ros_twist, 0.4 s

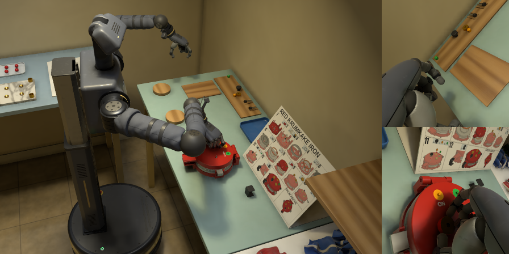R 477 -199 79, 0 0 -100, 74 -67 0, 18, tips 17 24 107, 17 69 107, 6 44 70, -10 41 61, -21 39 55. L 451 403 184, 0 0 -100, -98 18 0, 42, tips 15 -7 118, 15 -86 120, 7 -43 74, -10 -40 66, -21 -39 59. Base. Camera 67 -1402 1295, 19 73 -66, 98 -22 4

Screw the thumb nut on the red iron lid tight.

right_twist: {linear: {x: 0.005, y: 0.001, z: 0.001}, angular: {x: 0.00, y: 0.00, z: 1.97}}
right_gripper: {position: 0.017}
right_thumb: {thumb_x: 0.000, thumb_y: 0.000, thumb_z: 0.000}
right_index: {index_x: 0.000, index_y: 0.000, index_z: 0.000}
right_middle: {middle_x: 0.000, middle_y: -0.003, middle_z: 0.002}
right_ring: {ring_x: 0.000, ring_y: 0.000, ring_z: 0.000}
right_little: {little_x: 0.000, little_y: 0.000, little_z: 0.000}
left_twist: {linear: {x: 0.000, y: 0.000, z: 0.000}, angular: {x: 0.00, y: 0.00, z: 0.00}}
left_gripper: {position: 0.042}
left_thumb: {thumb_x: 0.000, thumb_y: 0.000, thumb_z: 0.000}
left_index: {index_x: 0.000, index_y: 0.000, index_z: 0.000}
left_middle: {middle_x: 0.000, middle_y: 0.000, middle_z: 0.000}
left_ring: {ring_x: 0.000, ring_y: 0.000, ring_z: 0.000}
left_little: {little_x: 0.000, little_y: 0.000, little_z: 0.000}
cmd_vel: {linear: {x: 0.000, y: 0.000}, angular: {z: 0.000}}
